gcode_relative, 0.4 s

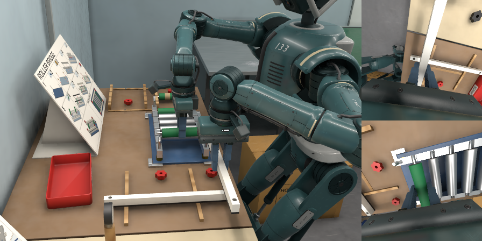R 416 106 81, 0 1 -100, 0 -100 -1, 27. L 357 370 132, 0 0 -100, 100 -1 0, 15. Base. Camera 557 1135 647, -12 -88 -45, -99 12 3

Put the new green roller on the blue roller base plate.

T1 G91 G1 X-0.7 Y3.3 Z-2.0 A0.0 B0.2 C0.0 S21.2
T2 G91 G1 X0.0 Y0.0 Z0.0 A0.0 B0.0 C0.0 S0.2
